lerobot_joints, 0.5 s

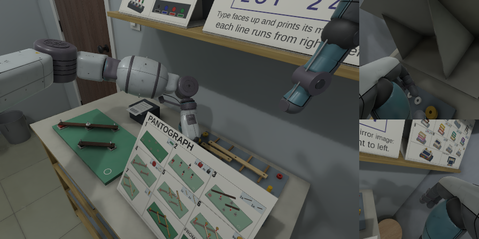R joints 149 38 -81 117 -92 115 -78, 590 -99 522, 0 -1 -100, 87 -50 0, 119, tips 21 -14 152, 30 130 154, 6 130 155. L joints 111 57 -98 86 127 -71 -87, 697 298 54, -1 -2 -100, 28 96 -2, 17, tips 24 -32 133, 26 -84 136, 9 -54 93. Torso joints 435. Base. Camera 334 -136 609, 48 66 -58, 83 -56 6
{"right_j1.pos": 148.8, "right_j2.pos": 38.1, "right_j3.pos": -81.2, "right_j4.pos": 116.7, "right_j5.pos": -91.6, "right_j6.pos": 115.1, "right_j7.pos": -78.0, "right_grip.pos": 100, "right_thumb_x.pos": 21.3, "right_thumb_y.pos": -13.6, "right_thumb_z.pos": 151.9, "right_index_x.pos": 29.9, "right_index_y.pos": 129.6, "right_index_z.pos": 153.6, "right_middle_x.pos": 5.8, "right_middle_y.pos": 130.3, "right_middle_z.pos": 154.5, "left_j1.pos": 111.0, "left_j2.pos": 56.6, "left_j3.pos": -97.9, "left_j4.pos": 86.2, "left_j5.pos": 126.8, "left_j6.pos": -71.0, "left_j7.pos": -87.5, "left_grip.pos": 14, "left_thumb_x.pos": 24.1, "left_thumb_y.pos": -31.5, "left_thumb_z.pos": 133.1, "left_index_x.pos": 25.9, "left_index_y.pos": -84.3, "left_index_z.pos": 135.7, "left_middle_x.pos": 8.6, "left_middle_y.pos": -54.0, "left_middle_z.pos": 92.5, "t1.pos": 434.8, "forward.pos": 0.0, "left.pos": 0.0, "turn_left.pos": 0.0}

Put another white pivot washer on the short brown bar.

{"right_j1.pos": 148.9, "right_j2.pos": 38.2, "right_j3.pos": -81.1, "right_j4.pos": 116.6, "right_j5.pos": -91.6, "right_j6.pos": 115.1, "right_j7.pos": -78.1, "right_grip.pos": 100, "right_thumb_x.pos": 21.2, "right_thumb_y.pos": -13.5, "right_thumb_z.pos": 151.9, "right_index_x.pos": 30.0, "right_index_y.pos": 129.5, "right_index_z.pos": 153.6, "right_middle_x.pos": 5.7, "right_middle_y.pos": 130.2, "right_middle_z.pos": 154.5, "left_j1.pos": 111.2, "left_j2.pos": 52.4, "left_j3.pos": -98.0, "left_j4.pos": 84.3, "left_j5.pos": 126.4, "left_j6.pos": -73.8, "left_j7.pos": -90.7, "left_grip.pos": 14, "left_thumb_x.pos": 24.2, "left_thumb_y.pos": -31.2, "left_thumb_z.pos": 133.1, "left_index_x.pos": 25.9, "left_index_y.pos": -84.4, "left_index_z.pos": 135.6, "left_middle_x.pos": 8.6, "left_middle_y.pos": -54.1, "left_middle_z.pos": 92.4, "t1.pos": 433.7, "forward.pos": 0.0, "left.pos": -0.1, "turn_left.pos": 0.0}
